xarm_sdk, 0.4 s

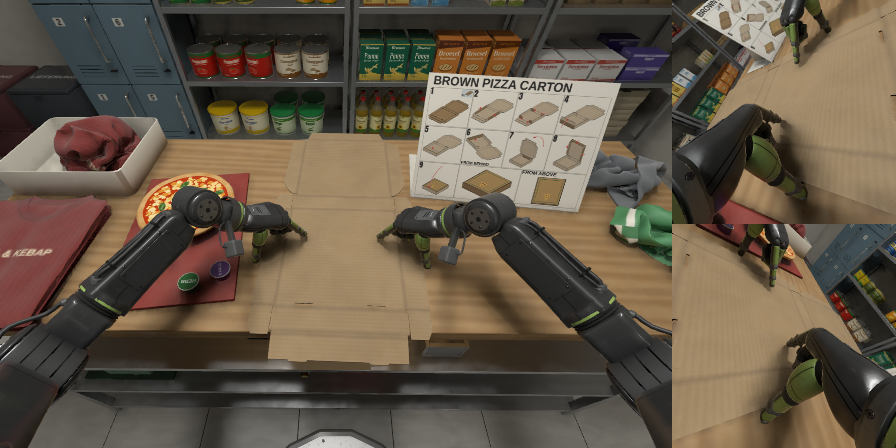R 517 -150 15, 7 9 -99, 60 79 11, 77, tips 15 -17 121, 16 106 124, 7 44 74, -10 40 66, -21 39 60. L 528 123 15, 6 -10 -99, -54 83 -11, 77, tips 14 17 121, 16 -106 124, 7 -44 74, -10 -40 66, -21 -39 60. Base. Head 0 49. Camera 99 0 577, 66 0 -75, 0 -100 0
right.set_servo_cartesian([516.9, -149.9, 14.7, 173.8, 0.1, 142.6])
right.set_gripper_position(682)
right.move_thumb(15.0, -17.3, 121.0)
right.move_index(15.5, 105.6, 123.8)
right.move_middle(6.5, 43.9, 74.4)
right.move_ring(-10.0, 39.9, 66.4)
right.move_little(-21.3, 38.9, 59.8)
left.set_servo_cartesian([528.0, 123.3, 15.4, -173.4, -0.1, -147.1])
left.set_gripper_position(682)
left.move_thumb(14.3, 17.4, 121.0)
left.move_index(15.5, -105.5, 123.8)
left.move_middle(6.6, -43.7, 74.4)
left.move_ring(-10.0, -40.0, 66.2)
left.move_little(-21.0, -38.7, 60.0)
base.move(0.0, 0.0, 0.0)
head.move(-0.1, 48.7)

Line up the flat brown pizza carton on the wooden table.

right.set_servo_cartesian([491.3, -142.2, 9.9, 172.8, -0.2, 143.1])
right.set_gripper_position(508)
right.move_thumb(15.9, -6.0, 124.5)
right.move_index(15.7, 105.7, 124.2)
right.move_middle(6.3, 43.9, 75.0)
right.move_ring(-10.1, 40.0, 66.3)
right.move_little(-20.5, 38.7, 60.2)
left.set_servo_cartesian([500.5, 119.1, 10.9, -172.4, -0.2, -146.6])
left.set_gripper_position(502)
left.move_thumb(17.4, 5.4, 124.9)
left.move_index(15.5, -105.6, 124.0)
left.move_middle(6.3, -43.8, 75.0)
left.move_ring(-10.1, -40.0, 66.2)
left.move_little(-20.7, -38.7, 59.8)
base.move(0.1, 0.0, 0.0)
head.move(0.0, 48.6)
